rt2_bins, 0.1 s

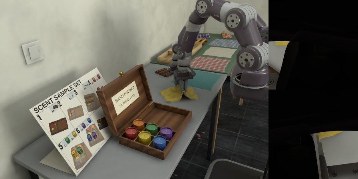R 467 -31 58, -1 0 -100, 76 65 0, 3. L 398 42 58, -1 -1 -100, -76 -65 1, 10. Base. Camera 10 1146 650, 49 -75 -45, -85 -52 -6

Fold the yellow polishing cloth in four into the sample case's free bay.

0 128 128 128 128 128 128 248 128 128 128 128 128 128 239 128 128 128
